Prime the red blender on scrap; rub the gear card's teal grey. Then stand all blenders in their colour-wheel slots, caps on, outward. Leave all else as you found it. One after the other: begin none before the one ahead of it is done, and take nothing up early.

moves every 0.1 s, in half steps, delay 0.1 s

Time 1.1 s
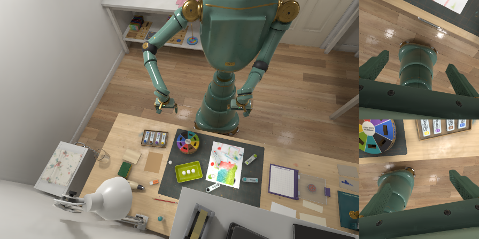C563 R457769401500600500401500510110e438696469 L569770393500600500401500511110e606731454

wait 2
L501498493497498499500
L502494481494496501500
L503490468487496501500
L504486456483494501500
R501498502 L504482443477492502500e528492469
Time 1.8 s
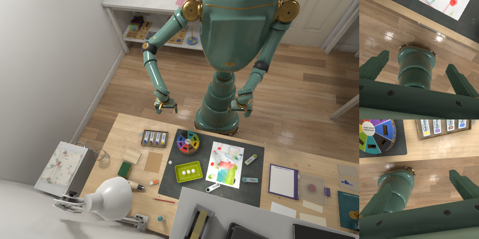C563 R457769401500600500401500510110e438696469 L569769389500600495400500508110e607731452

L507476430472492502500e538488463
L510468418466492503500e541484459
L513458404460492505500e543480456
L516448393454494506500e549474453
L519436385450498506500e554468451
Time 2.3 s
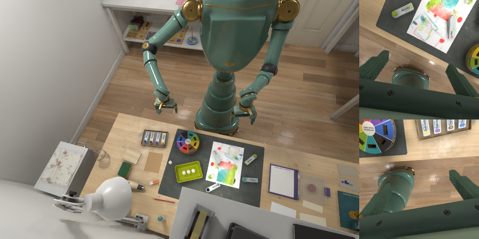C563 R457769401500600500401500510110e438696469 L571761368499595467400499501110e616727441

L522424382445502506500e559462451
L526410380443506506500e563456451
L528394381439510506500e568450451
L529382387438516504500e570444456
L532374399439522502500e572438460
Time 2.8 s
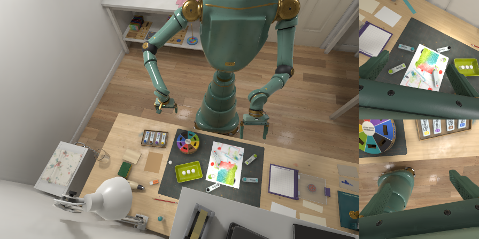C563 R457769401500600500401500510110e438696469 L578739336494567426400496504110e632716428

L533368414440526499500e573434468
L532368432442530494500e574430474
L534372449447534490500e573426482
L538382467452538487500e573428490
L541394483459540484500e570428498
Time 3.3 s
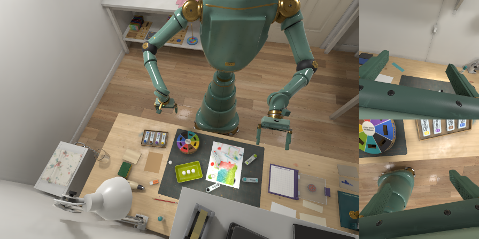C563 R457769401500600500401500510110e438696469 L586705315474521406405509528110e650697419

L543410498466538483500e567430506
L547426511473538480500
L551442520479536479500
L555454528485534478500
L557468533490530478500
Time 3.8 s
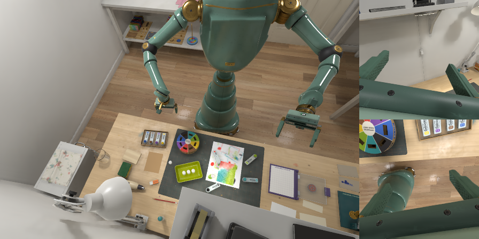C563 R457769401500600500401500510110e438696469 L598683314444502417423536553110e668679421

L561478536495526480500e545456530
L560488538501524482500e538466531
L558494539503520483500e534472531
L552496535503518488500e528474527
L546500532504514489500
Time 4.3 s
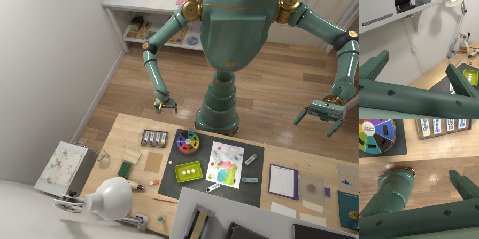C563 R457769401500600500401500510110e438696469 L614677324428511432445550567110e679668429

L539500528505510491500
L531500523506508493500
L520502515505506496500
L510500508
hold
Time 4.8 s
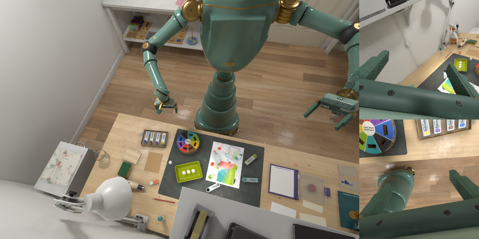C563 R457769401500600500401500510110e438696469 L624678331423519439455551573110e684664434

hold
hold
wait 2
R500498496498502501500
R497496484493504503500
R493494470486506504500e499494494
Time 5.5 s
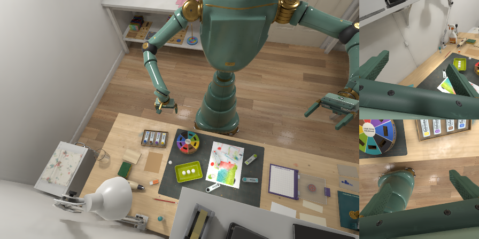C563 R457769400500600499401500511110e438696469 L624678331423519440455551574110e684663434

R489490457481508507500e498488492
R486482442473508508500e498486490
R485476430465510510500e498486490
R484466417459510510500e497484488
R487452405453508508500e496480486
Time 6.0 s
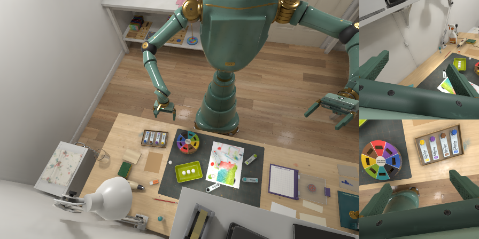C563 R454764385492597475402497520110e438693467 L624678331423519440455551574110e684663434

R492438398446502507500e495476485
R499424393441498505500e496474486
R508410395439490502500e496472486
R523398399437482498500e495470485
R539388409439474497500e495468485
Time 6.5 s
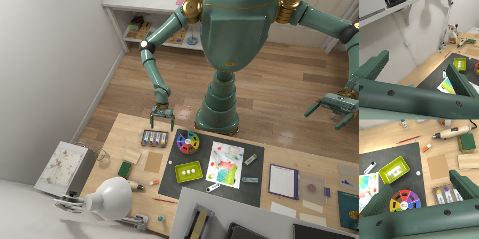C563 R454745357490572431402503518110e437687462 L624678331423519440455551574110e684663434

R555382424443464496500e496466486
R567376440447456496500e496462486
R577374457453448498500e496460486
R582378477460444499500e498460486
R579390494470440503500e499456487
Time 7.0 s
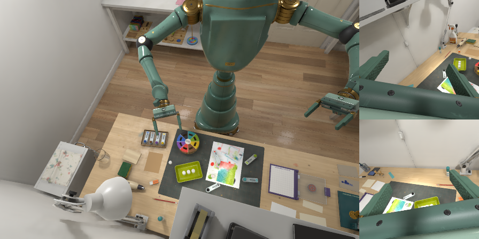C563 R471713340524531408403507477110e436677458 L624678331423519440455551574110e684663434

R570412514485440509500e499454489
R560436529496444515500e499456494
R543460540507448519500e500456496
R524482546515454524500e502456490
R505496548522464527500e500456500
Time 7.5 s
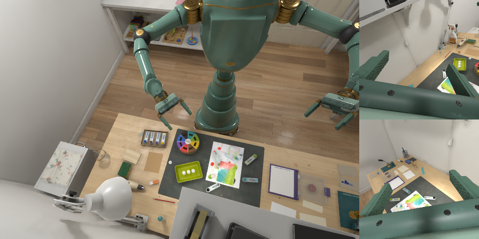C563 R486694346564531429427494432110e436665455 L624678331423519440455551574110e684663434

R488506550528472531500e501458497
R471510547530480532500e502462499
R458510544532488531500e503466501
R452508540530496530500e502468499
R452506534528500527500e503474501
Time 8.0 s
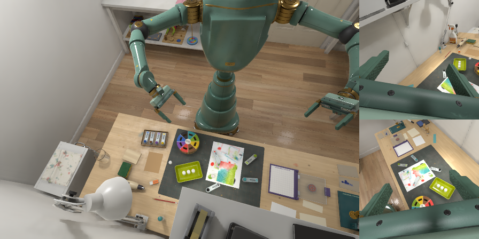C563 R480696358562564454443496418110e436655455 L624678331423519440455551574110e684663434

R454502530524502522500
R461502525520504519500
R468500517514504516500
R479498512510504511500
R488498508
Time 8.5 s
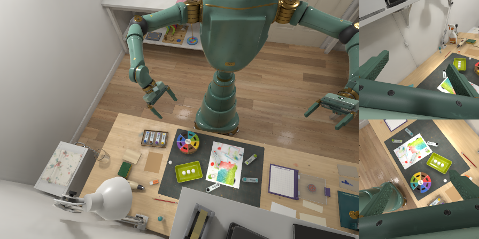C563 R469697364548581465441500419110e436649456 L624678331423519440455551574110e684663434

hold
hold
hold
hold
B502499503
B506499507
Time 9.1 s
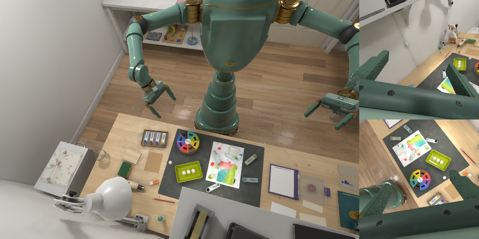C563 R469697365546582466441500419110e436648456 L624678331423519440455551574110e684663434

B509498510
B511497513
B514497516
B517496519
B519495522
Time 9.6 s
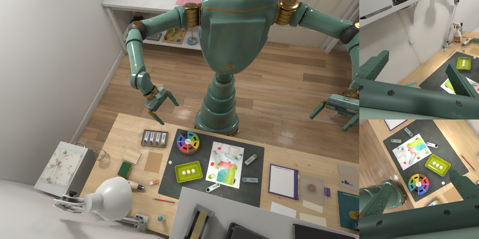C563 R473697354548582468445500417110e437648446 L630678328426519436452551571110e685663435

B521495525
B523495527
B525495528
B526494529
B527494531
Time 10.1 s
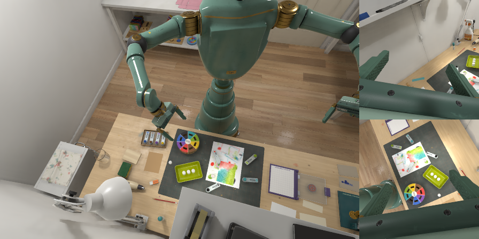C563 R484697334551582473453500412110e438648422 L643678324432519429445551566110e687663435

B527494532
B527494532
B528494532
B528494531
B526494530
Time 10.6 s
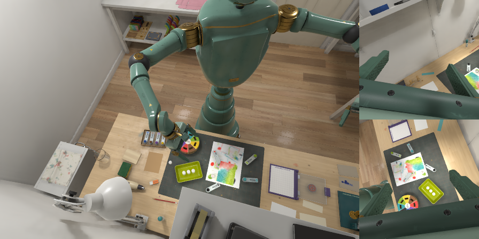C563 R500697311554582479464500407110e444648393 L658678320441519421437551559110e689663435

B525495529
B524495527
B522495525
B519495523
B517496520
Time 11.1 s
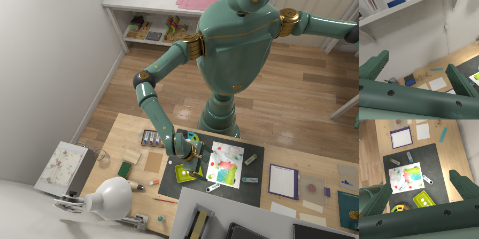C563 R515697292556582485474500403110e451648367 L672678318450519416431551552110e690663436

B515497517
B513497514
B510497511
B506498508
hold
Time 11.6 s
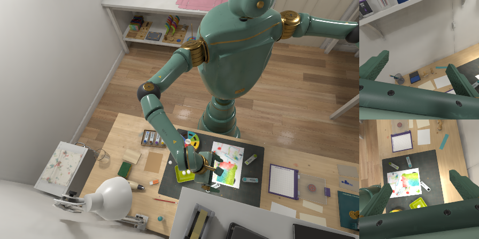C563 R525697283556582488480500402110e457648353 L680678317455519413429551548110e691663436

hold
R500498504
hold
hold
hold
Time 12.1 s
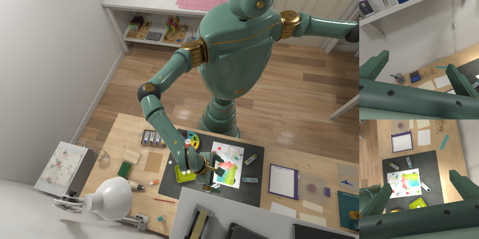C563 R525697283556582488480500402110e457648352 L680678317455519413429551548110e691663437

hold
hold
R501500502 L501500502
R500506500e500510500 L500506500e500510500
R500514500e497522499 L500514500e501520502
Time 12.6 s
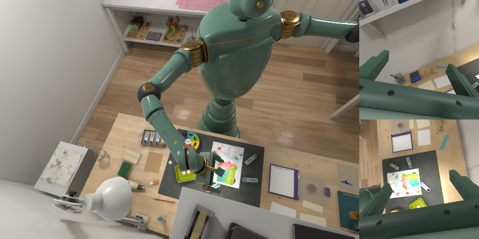C563 R525697283556582488480500402110e457648352 L680678318455519413429551548110e691663437

R498522501e497532499 L500522500e500526500
R500526500e497536499 L498528501e502532499
R500534500e497544497 L498534501e503542501
R500540500e497548497 L500540500e503546501
R500548500e497552497 L500548500e502550499
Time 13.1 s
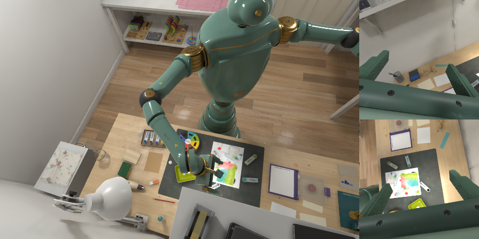C563 R525705283556582489480500402110e457657352 L680686317455519413429551548110e692672437

R500554500e497554497 L501554502e502552499
R500542500e497546497 L501544502e503542501
R499540503e497546497 L500540500e503542501
R499542503e497548497 L500542500e502546499
R500536500e497542497 L498536501e503540501
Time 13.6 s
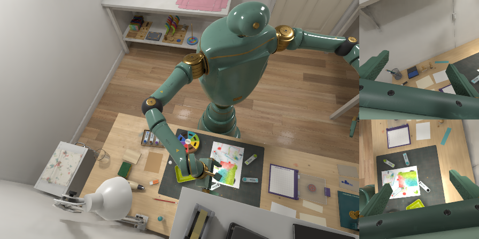C563 R525718283556582489480500402110e456670351 L680699317455519413429551548110e692684437

R500532500e498538496 L498532501e503536501
R501530502e498536496 L499530503e504534500
R501540502e497544497 L501538502e504540500
R498546501e496550495 L500546500e504546498
R499540498e497546497 L500540500e504542498
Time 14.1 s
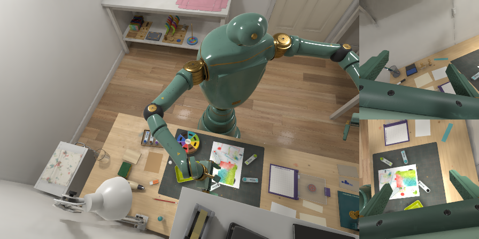C563 R525729283556582489480500402110e455682350 L680710317455519413429551548110e693695437

R500534500e498540496 L500534500e504538500
R499538503e496544495 L500538500e504542498
R501538502e496544495 L500538500e504542500
R500540500e497546495 L500540500e504542500
R500540500e497546495 L498540501e504542500
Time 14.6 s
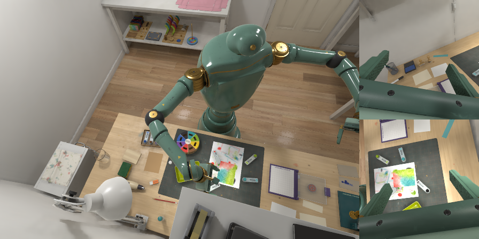C563 R525740283556582489480500402110e453694349 L680720317455519413428551548110e694707437

R498538501e497546495 L499538503e504540500
R499534503e496542495 L501534502501500502500e504538500
R501538502e496542495 L500538500e504540500
R500540500e497546495 L500540500e504542500
R500534500503500501500e497542495 L500534500e504538500
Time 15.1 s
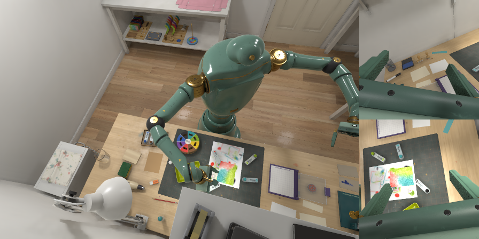C563 R525751282556582489480500402110e452706349 L680732317455519413428550548110e696718437

R498536501e497542495 L498534501e504538500
R498538501500500500500e496544495 L499538503e504540500
R501536502e494542496 L500536500e504538500
R501536502e496544495 L500536500e506540499
R500542500e496550495 L501542502e506544499
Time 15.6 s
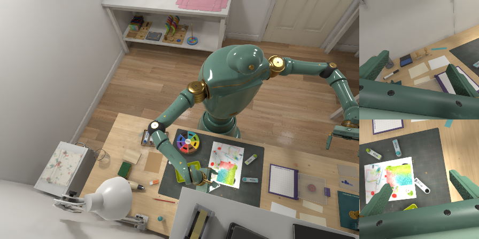C563 R525761282556582489480501402110e451718347 L680742317455519413428550548110e697728437

R500542500e496550495 L498540501e504544500
R500534500e496544495 L498534501e504538500
R499534503e496542495 L499534503e504538500
R499534503e494544496 L501536502e504538500
R501536502e496546495 L500536500e504538500
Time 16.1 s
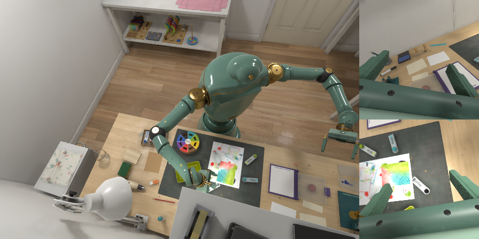C563 R525771282556582489480501402110e450731346 L680752317455519413428550548110e698740437

R500536500e496544495 L498534501e504538500
R500534500e496544495 L499534503e504538500
R499532503e494546496 L499532503e504538500
R499530503e494546496 L501530502e504538500
R501522502e496542495 L498520501499500498500e504534500
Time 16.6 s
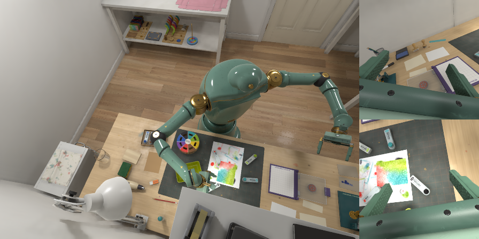C563 R525781283556582489480501402110e448743345 L680762317455519413428550548110e700750438

R499514503498500501500e497530497 L498514501e503524501
R499506503e497518499 L499506503e501512502
L500500504
hold
hold
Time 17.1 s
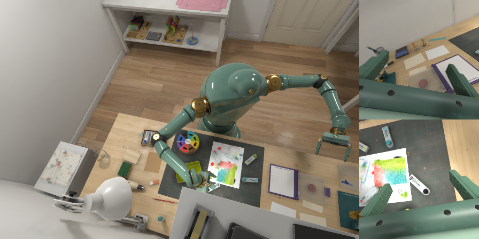C563 R525783283556582488480500402110e448750345 L680764318455519413428551548110e700755438

hold
hold
R504498505496486500460
R510496511490470502460
R515506517485452505460
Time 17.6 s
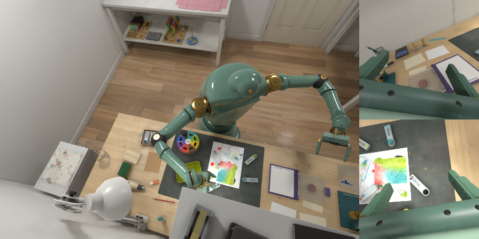C563 R526783284557582491487497401090e448750344 L680764318455519413428551548110e700755438

R519518522480440505467
R522526523478434504500
R521528526477430502500
R521528526475428498500
R519528526476430496500
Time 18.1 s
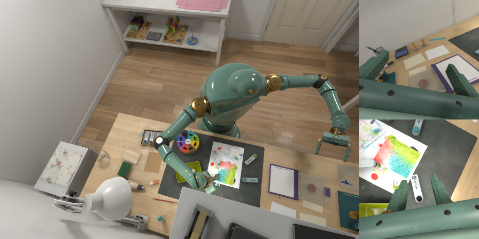C563 R531789290555583507545478413042e452752340 L680765317455519413428551548110e700755438

R518528529478430495500
R518526529477430493500
R518524529478430490500
R514524531479428488500
R514522531478430486500
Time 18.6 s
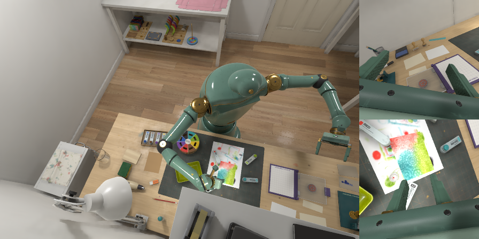C563 R536797297550583524585459466042e457754336 L680765317455519413428551548110e700755438

R513520529477430484500
R512516530479430483500
R512516530481430482500e516498488
R512514530482432480500e516496488
R510512531481432478500
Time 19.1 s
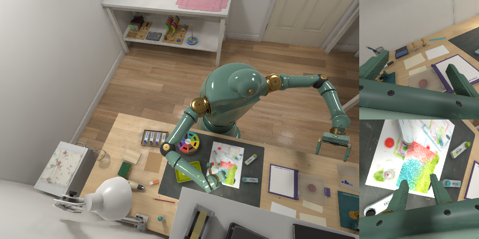C563 R540802305542582539577446533042e461756332 L680765317455519413428551548110e700755438

R508512532483432477500
R508510532485430476500
R507506530486430474500
R505504529486432474500
R503504530487432473500
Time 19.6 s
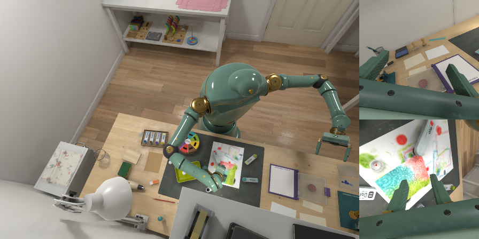C563 R542805314531581550526442577042e465756329 L680765317455519413428551548110e700755438

R503502530487432473500
R502500528489432472500
R502500528491432471500
R499500527493432470500
R497498526493432470500
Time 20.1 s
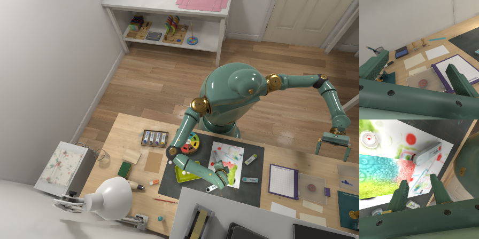C563 R542806321518580557459453578042e469755327 L680765317455519413428551548110e700755438

R497496526493432470500
R496496524495432471500
R495494522498432472500
R492494521498432472500
R491498519500432471500
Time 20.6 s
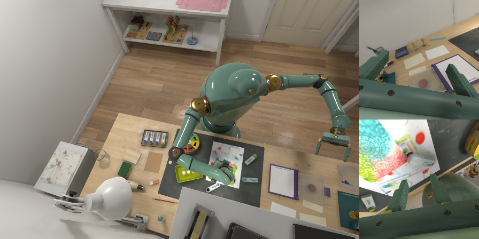C563 R541805328501580560410475536042e474753325 L680765317455519413428551548110e700755438

R491502518501432473500
R491506518502438477500
R492510512504448480500
R493516510504462485500
R496516506504476489500
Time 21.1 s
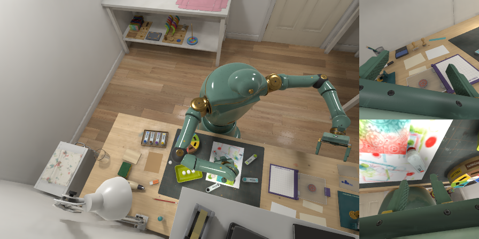C563 R539806332486580558402496481042e478750323 L680765317455519413428551548110e700755438

R498510505502488495500
R499504503502494499500
R500500500500498500500
hold
hold
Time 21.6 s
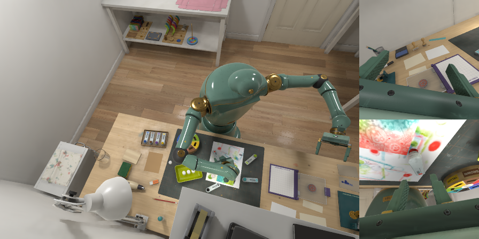C563 R538809332483580558404500472042e479751322 L680765317455519413428551548110e700755438

hold
R499518503
R500538504
R500544504
R501542502501500502500
R500536500
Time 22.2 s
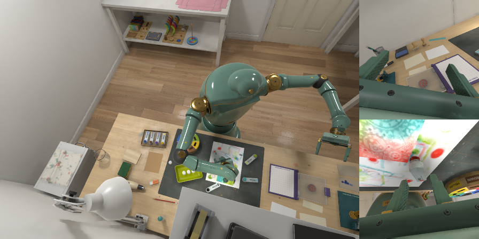C563 R538815333483580558404500472042e480754322 L680765317455520413428551548110e700755438

R498526501
R498512501
hold
hold
R500500500500500500460
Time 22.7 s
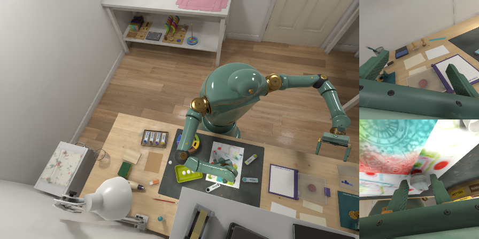C563 R538821333483580558404499472042e481757322 L680765317455519413428551548110e700755438

R500500500500500500460
R501498502500500500469
hold
hold
R498500501
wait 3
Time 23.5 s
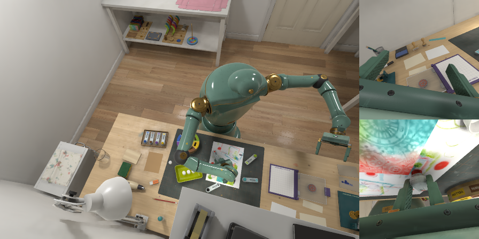C563 R538821333483580558404500472027e481757322 L680765317455519413428551548110e700755438

R500476500 L479508499504506498460
R499452498501506497500 L455518494506512495460
R490442487505530497500 L428526492512518492460
R479442474510554498500 L402530488517524490466
R468456460513566499500 L388530486521528488500
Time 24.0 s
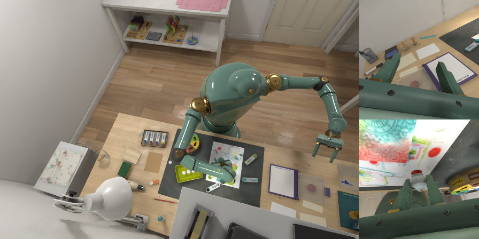C563 R537811331493578562401501487027e477754323 L669769316447527420436550559055e700756434

R461476450514570498500 L383530486521528488500
R461494450514564498500 L386530487520528486500
R466504456511554499500 L386528487520530486500
R477510469506542499500 L386528487521530488500
R487512482504528500500 L387528489521528488500
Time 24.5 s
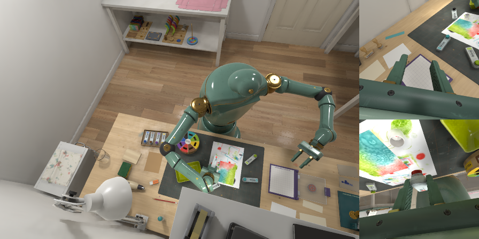C563 R528808318531571563410501544027e461755333 L637778311433548444462542582044e698756414

R494508492503516501500 L388530491521528488500
R498504496 L387532489520528486500
L389534490520528486500e438484401
L391534489521528488500e426484402
L394536490521528488500
